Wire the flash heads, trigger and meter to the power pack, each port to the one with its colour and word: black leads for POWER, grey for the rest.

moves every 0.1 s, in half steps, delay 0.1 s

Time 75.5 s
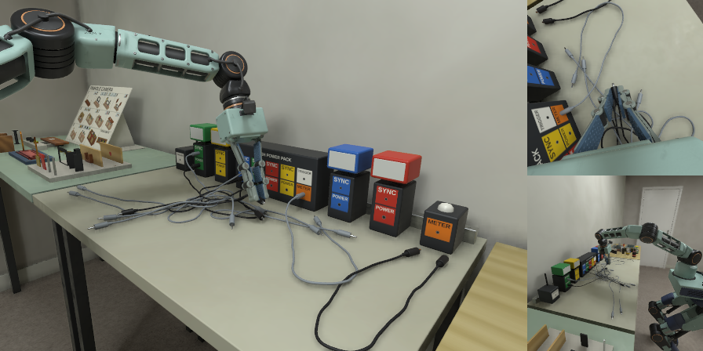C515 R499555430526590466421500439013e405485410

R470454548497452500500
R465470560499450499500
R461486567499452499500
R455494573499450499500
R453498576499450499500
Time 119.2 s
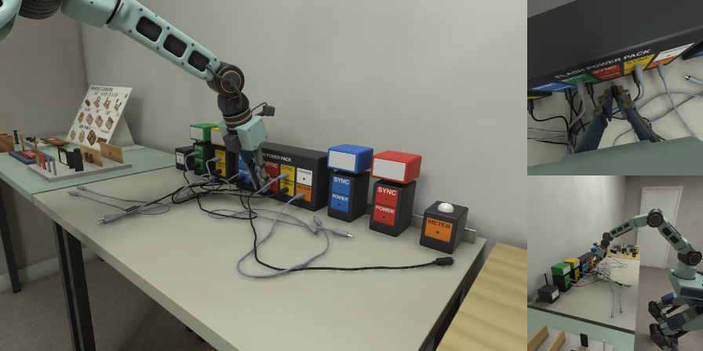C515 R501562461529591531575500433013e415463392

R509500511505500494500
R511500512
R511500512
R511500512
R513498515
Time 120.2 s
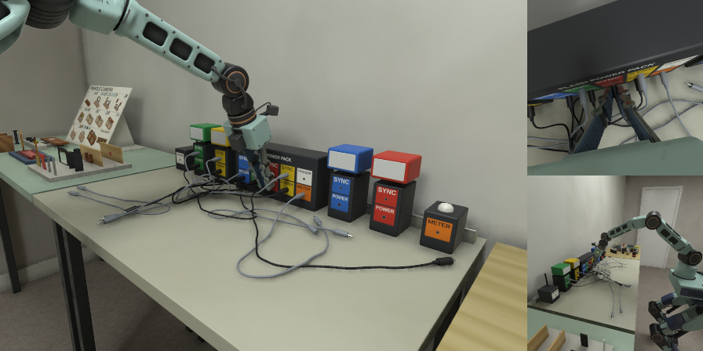C515 R504562464529590532575499433013e417466394

R503500503
R500500500
hold
hold
R500498500500500500510
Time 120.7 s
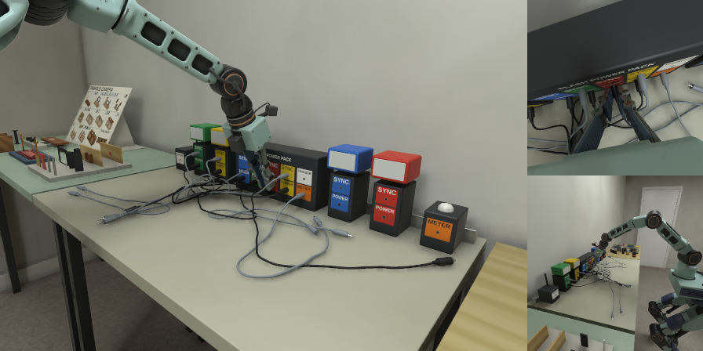C515 R504562464531589533575499433013e417465393

R500498500500500500509
hold
hold
hold
R498496496
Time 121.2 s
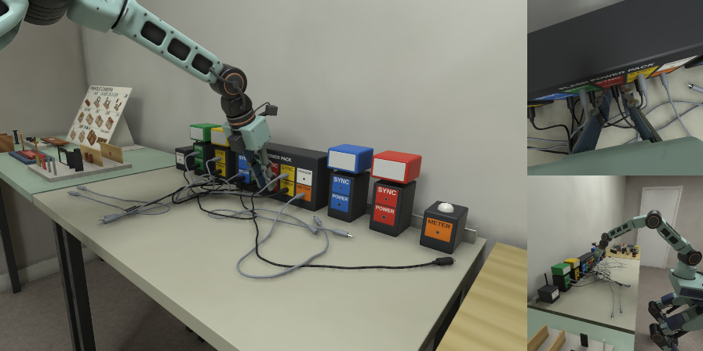C515 R504561464531589533575499433023e417465393

R494490492
R491478486500504500500e480484498
R491468483500512500500
R495454482501524501500
R502448477500536503500
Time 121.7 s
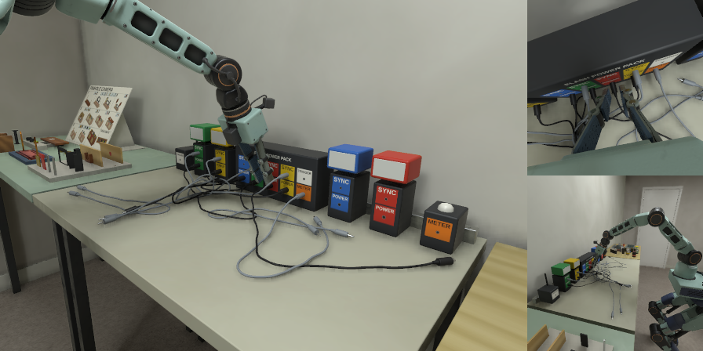C515 R502556461533589532570500429022e413462392

R510452471500548503500
R518460468500556503500
R528474460501558501500
R533486452501558501500
R537494444503560503500
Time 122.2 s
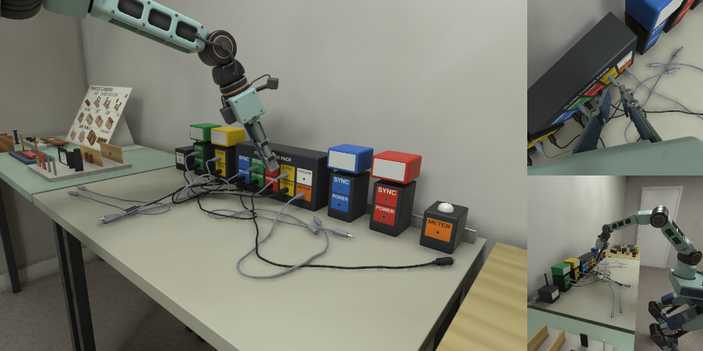C515 R506545452542589515530502405022e404462396

R538498443503560503500
R541500440503560500500
R540502441503558500500
R537502442503560500500e527544521
R537502442503560500500e534548520
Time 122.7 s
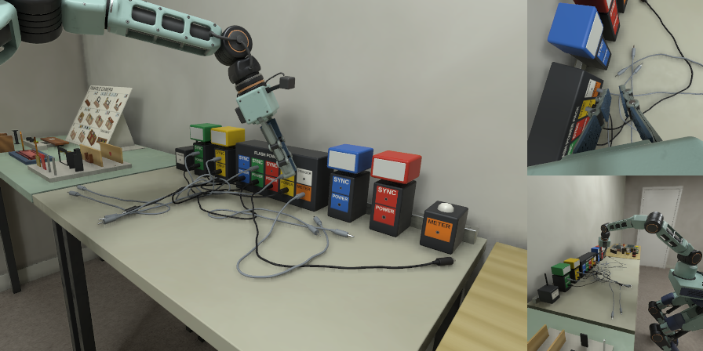C515 R517545436544590494475506403022e407470401

R536506446503558500500
R534510447503558500500
R529524456503558497500
R521536465503558497500
R516546474501552499500
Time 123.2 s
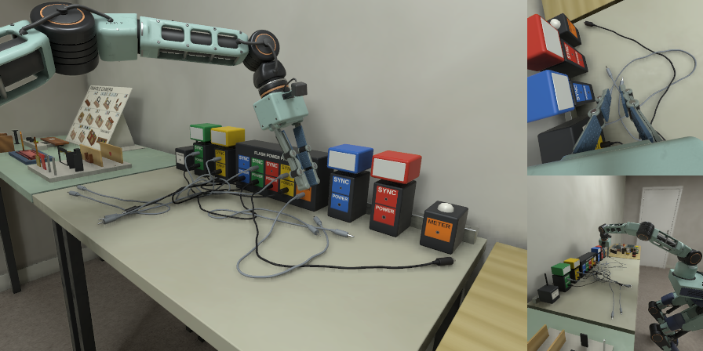C515 R525548422535590474428509432022e419483404

R512544481501544499500
R507534490501532499500
R503522494501520499500
R501510499
hold
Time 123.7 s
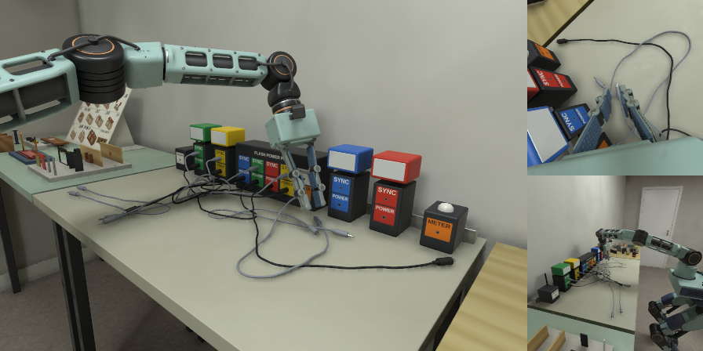C515 R527557419527590465410510457022e430495403

R500500500500500500500
R500500500
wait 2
R503508494
R507516490500502500500
R506530487
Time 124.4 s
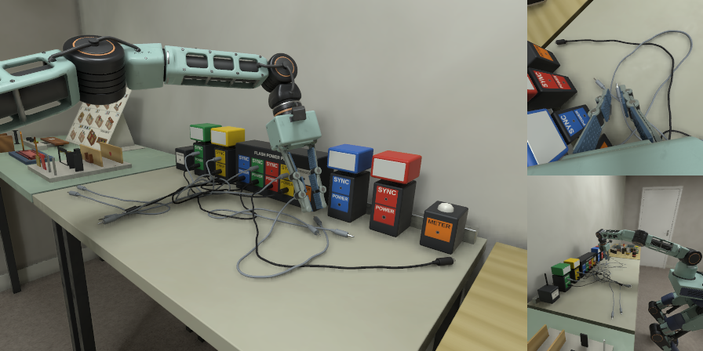C515 R528558418527590465410510458022e430495403

R505538488500502500500
R503538494
R501532501
R496524507
R495516512
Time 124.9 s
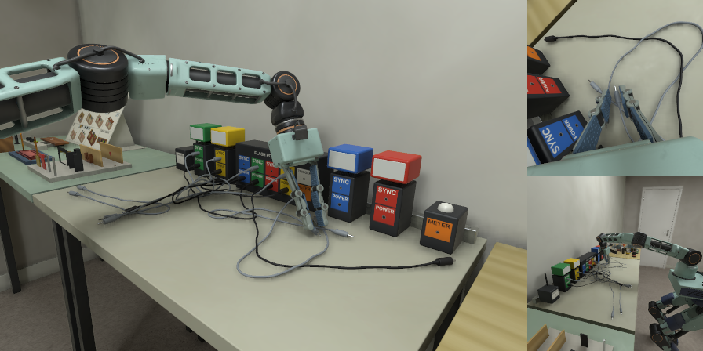C515 R529567416526590465409510459022e431499404

R495506512
R496502510
hold
hold
R500502500
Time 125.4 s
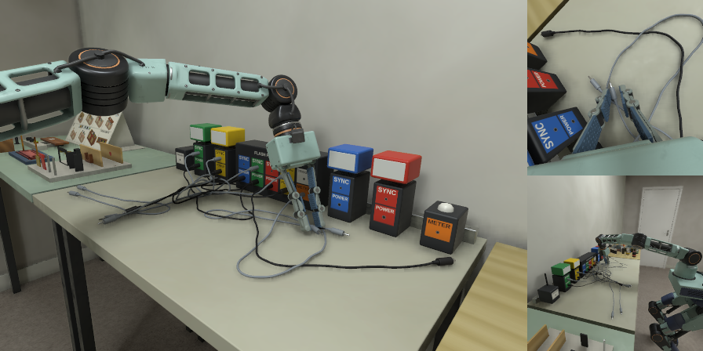C515 R528568418526590465410510459022e430500405

hold
hold
hold
R500500500501500501478
hold
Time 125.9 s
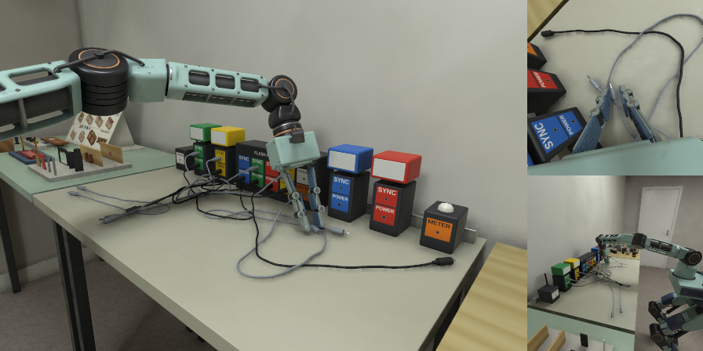C515 R528569418526590465410510459022e430500405

R500500500500500500500
hold
hold
hold
hold
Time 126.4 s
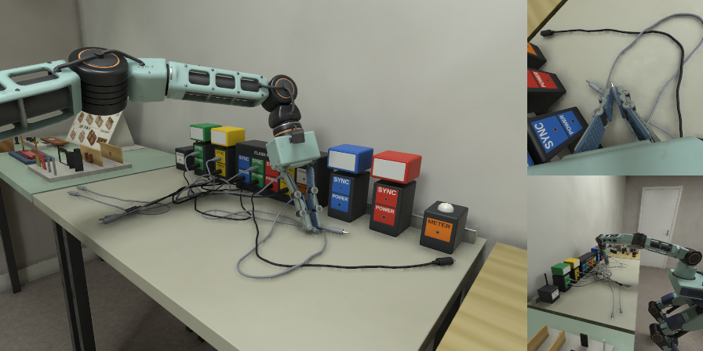C515 R528569419526590465410510459011e430500405

hold
R500494500
R500484500500498500500
R497470503500490500500
R495456506499478501500
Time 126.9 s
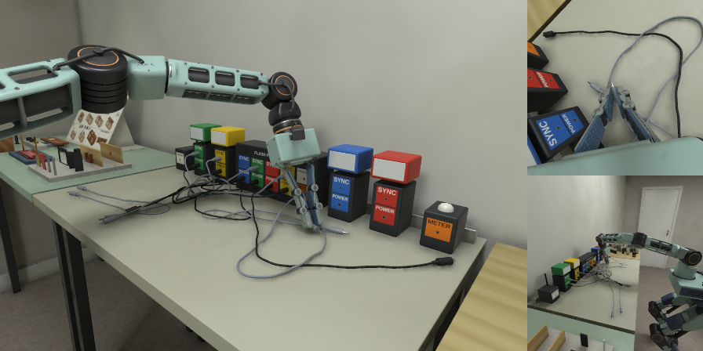C515 R528566419527590465410510457011e430499404

R491444510499464501500e457454509
R489438515499452501500
R485436519497444500500
R483440522496442502500
R479454529496440502500
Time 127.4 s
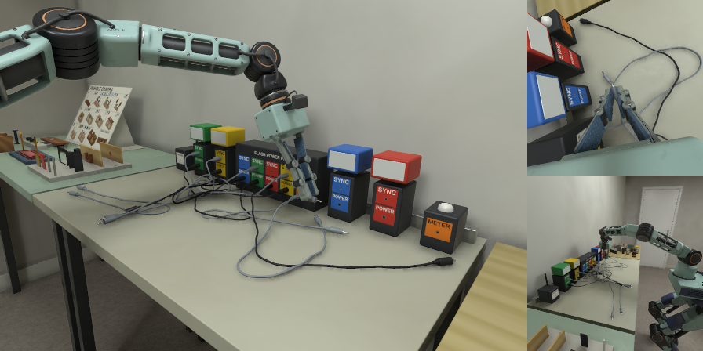C515 R525551422538590477434509425011e418485405

R474466538496438502500
R465480547496438502500
R460492553497438500500
R459500554497440500500
R456500555497440500500
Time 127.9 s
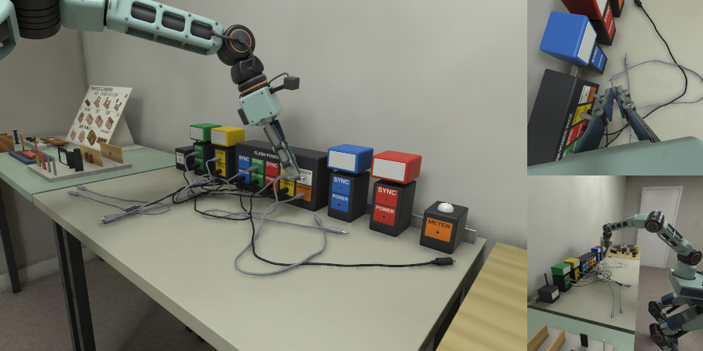C515 R516545434544590498486505401011e407469400

R456500555497440500500
R455500559497438500500
R457500556497438497500e500472473
R460502553497438497500e506476473
R464508548499442499500e519482474
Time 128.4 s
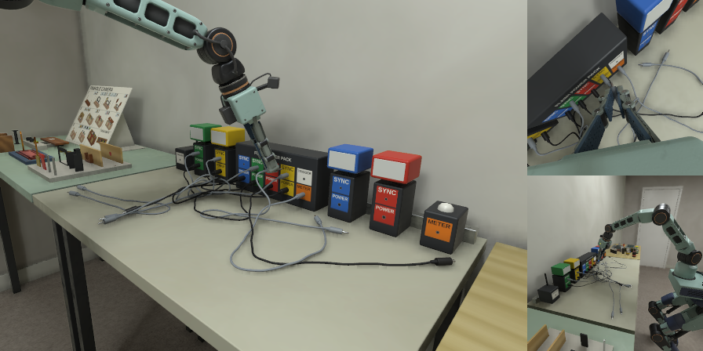C515 R505545449540589520542501409011e404459393

R472516542499448499500e527490479
R485524535500458500500e531500487
R494524527500470500500
R501518517500484500500
R505512510500494500500
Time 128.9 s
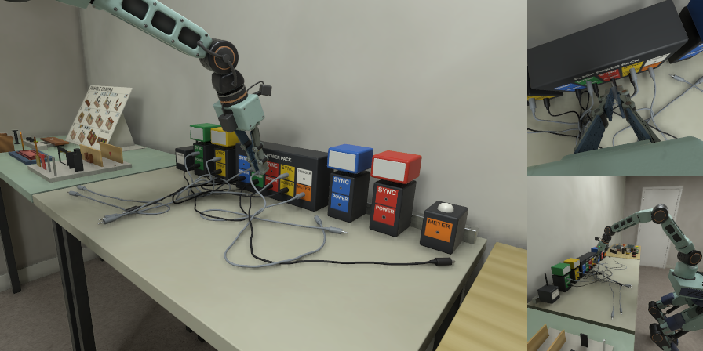C515 R500550459531589532574499433011e410457389

hold
hold
hold
hold
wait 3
R503500506503500497500
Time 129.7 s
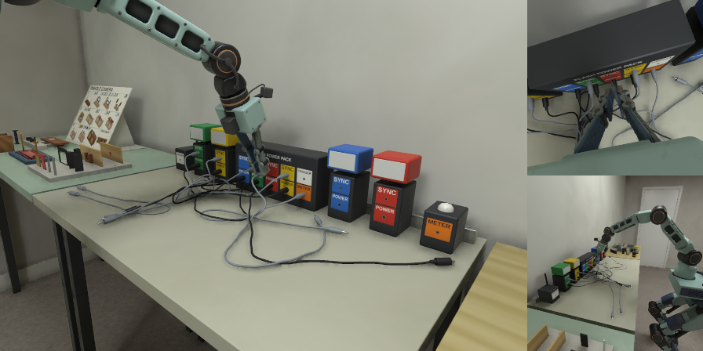C515 R500551460530589533575499433011e411459389

R506500511505500494500
R508500512
R509500511
R512500511
R513500512
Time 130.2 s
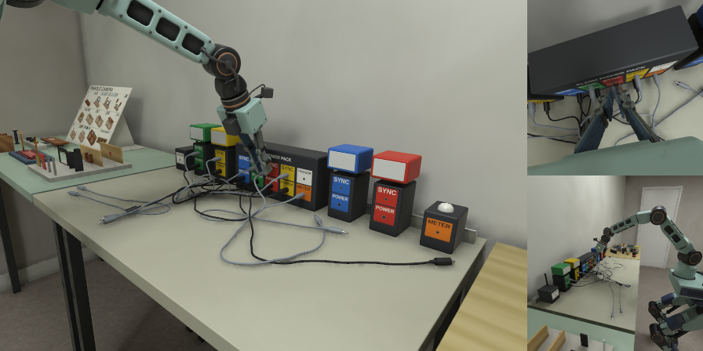C515 R502551462532588535575499433011e412459390

R518498516
R521496522
R524494524
R528492528
hold
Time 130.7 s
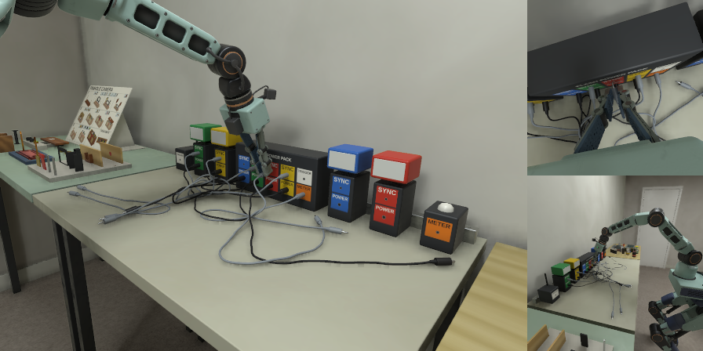C515 R502552463529590532575499434012e414462392

hold
R519488515
R513488509
R512490505
R509490502
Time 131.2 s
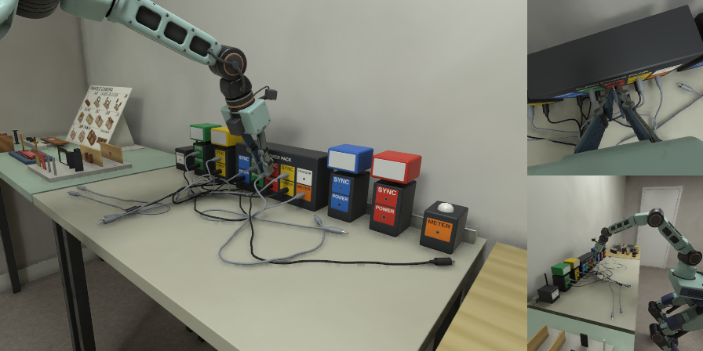C515 R503552464531589533575499434011e414463392

hold
hold
hold
R506496505503500497511
hold
hold
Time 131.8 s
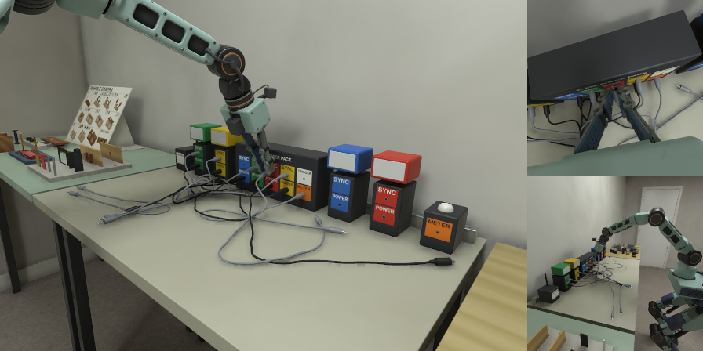C515 R504551464532588535575499434016e414461391

hold
R500502497
R498504496499500501500
R495506493
R494510492497500503500
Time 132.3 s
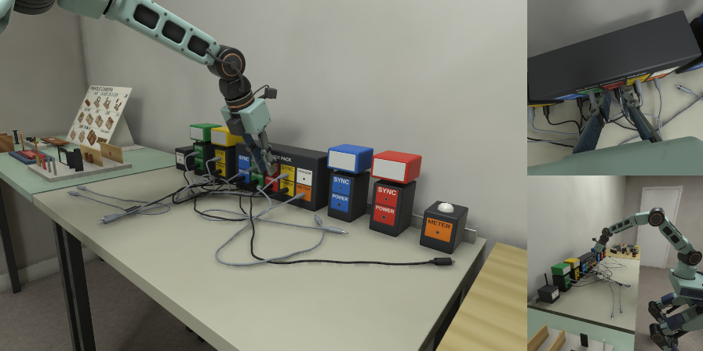C515 R504552464532588535575499434022e414461391

R491510492497500503500
R495510493
R496506496499500501500
hold
hold
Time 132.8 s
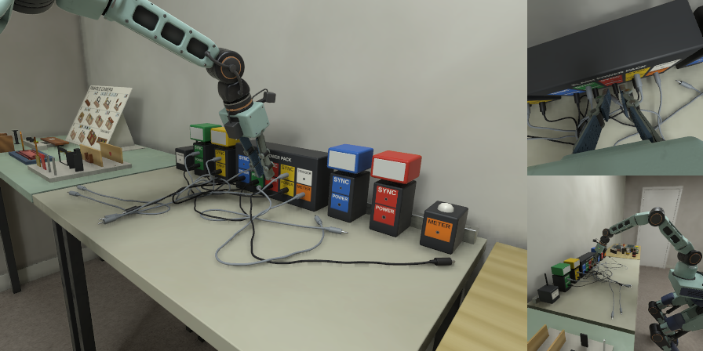C515 R502554462530589533575499434022e414461391

R500500500500500500478
hold
hold
hold
hold
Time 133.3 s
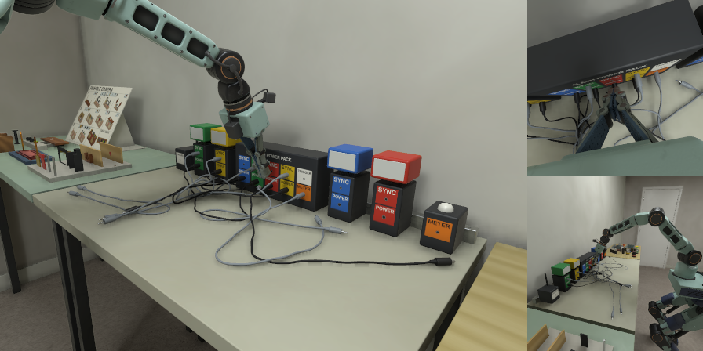C515 R502554462530589533575499434000e414461391

hold
R507494507486500512500
R511490512474500523500
R512496511480500517500
R509498508
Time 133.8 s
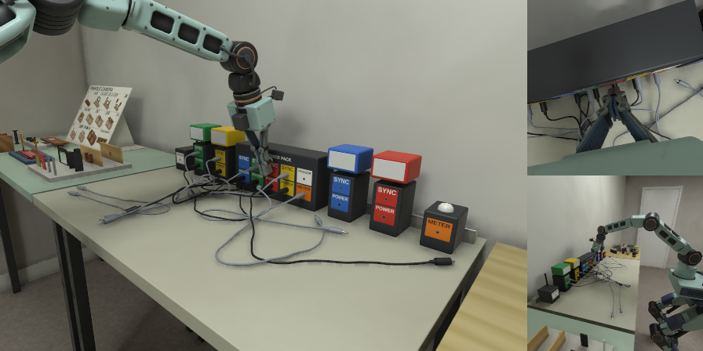C515 R504553464521595523575499434000e418468395

R509496508
R509500511
R509500511
R509500511
R509498511
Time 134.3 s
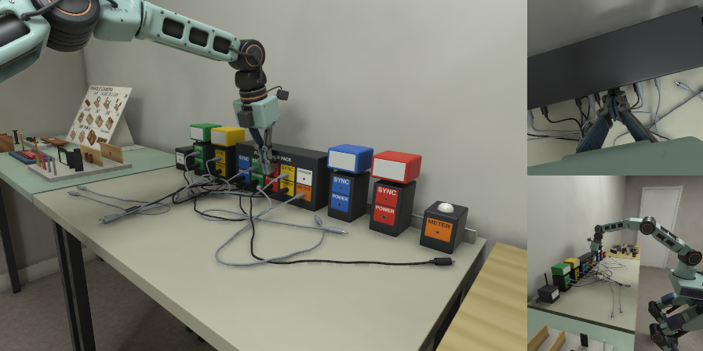C515 R505552466520596521575499434000e423474397

hold
R506500508
R503500503
R500502500
R497502497
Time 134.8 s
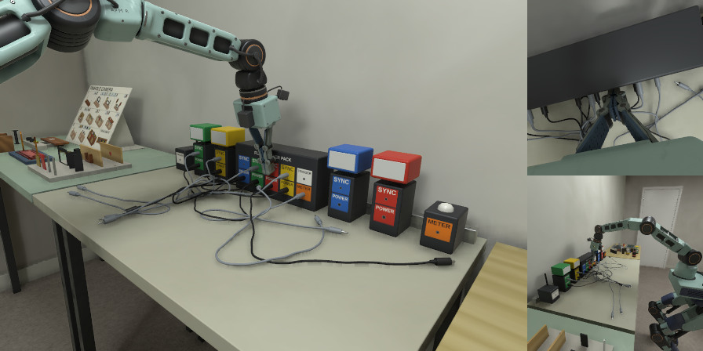C515 R505552466520596521575499434000e423474397

hold
R499498499
hold
hold
R500500500500500500522
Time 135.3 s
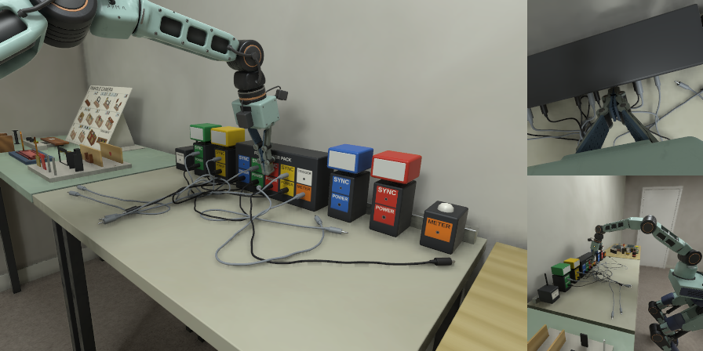C515 R505552465521595522575499434000e422473396

hold
hold
hold
hold
hold
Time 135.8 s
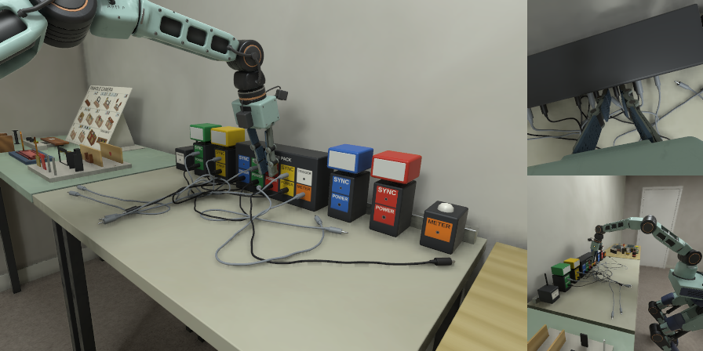C515 R505552465521595522575499434022e422473396

hold
R497496497
R495488493
R499478486500502500500
R505472477501504499500
R521476462501508499500
R537482450503514497500
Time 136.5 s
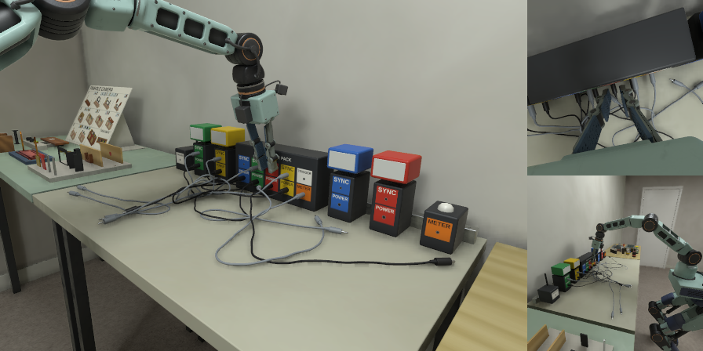C515 R505549462521595522574499433022e420469394

R558496436503518497500
R567504432503518497500e519496485
R574510427503520497500e525504487
R576510425504520496500
R574510427504520496500
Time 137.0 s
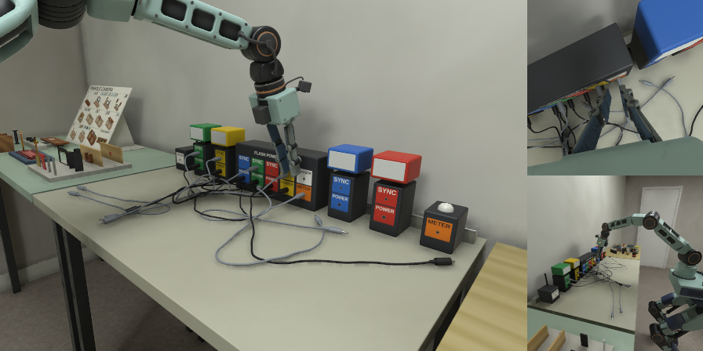C515 R520547445527594521562499422022e424466390

R574508427503522494500
R574510430503522494500
R577510427503520494500
R574510427503520494500
R573510428503520494500
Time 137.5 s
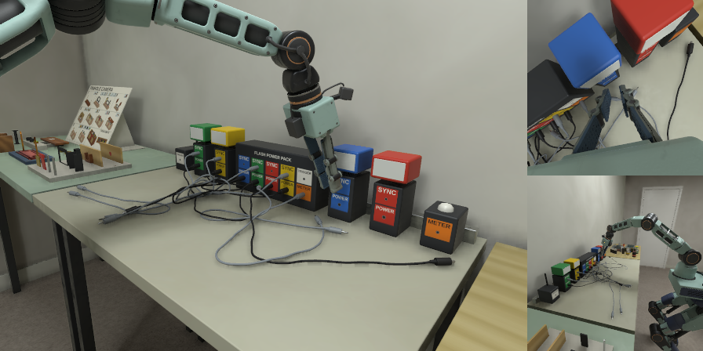C515 R540550425535592517546499411022e434469384

R573510428503520494500e539528487
R574512427503520494500
R574510430501520493500
R574508430501520493500
R574512427501522496500
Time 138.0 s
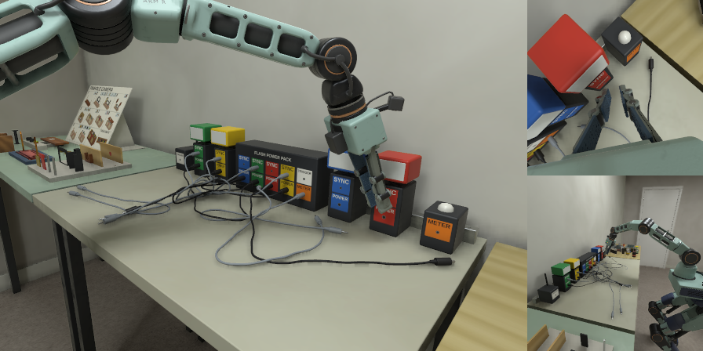C515 R559553406542590512529499404022e445477379

R572512430501520496500
R564514439501518493500
R553514448501516493500
R534514466501510496500
R520512481500506497500
